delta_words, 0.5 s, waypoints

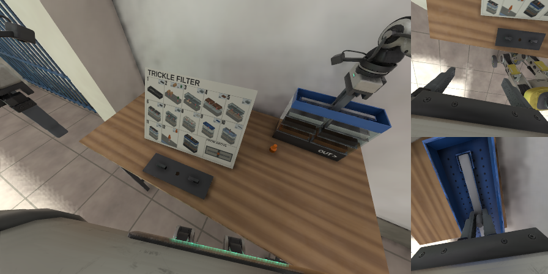R 451 309 374, 0 100 1, 47 0 88, 15. L -346 209 209, 0 100 0, 86 0 -51, 106. Base. Head 10 52. Camera 511, 0 79 62, 100 0 0

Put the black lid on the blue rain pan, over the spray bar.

R up 6 tipaway 0 open 21 L right 1 away 1 B500500500
